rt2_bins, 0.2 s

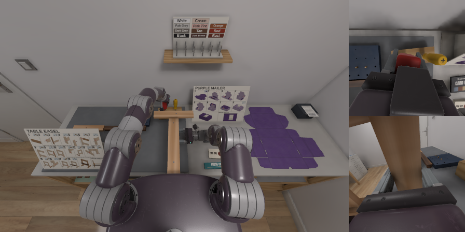R 442 -9 138, 2 100 0, 100 -2 0, 70. L 713 55 185, 50 -9 -86, -20 -98 -1, 46. Base. Head -1 53. Camera 19 -2 922, 60 -1 -80, -2 -100 0

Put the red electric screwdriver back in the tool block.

0 128 128 128 128 128 128 93 128 128 128 129 129 128 70 128 128 128 128 128
